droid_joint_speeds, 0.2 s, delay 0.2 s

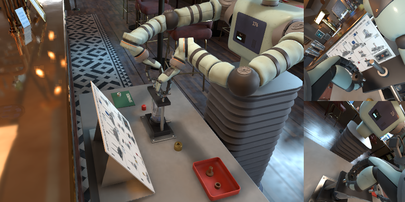R joints 81 24 -70 50 162 -129 -70, 480 -64 236, 0 0 -100, -94 35 0, 22, tips 13 22 104, 20 57 105, 5 57 105. L joints 71 33 -68 105 84 -127 146, 480 60 236, 0 0 -100, -93 -37 0, 22, tips 12 -21 104, 20 -56 105, 6 -56 105. Torso joints 350. Base. Camera 783 818 750, -26 -78 -56, -95 31 1

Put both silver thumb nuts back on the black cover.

[-0.04, -0.05, 0.01, -0.08, -0.07, 0.01, -0.07, 0.91, 0.000, 0.000, 0.000, 0.000, 0.000, 0.000, 0.000, 0.000, 0.000, -0.08, -0.02, -0.02, -0.05, -0.15, 0.09, -0.07, 0.90, 0.000, 0.000, 0.000, 0.000, 0.000, 0.000, 0.000, 0.000, 0.000, 0.000, 0.000, 0.000, 0.00]
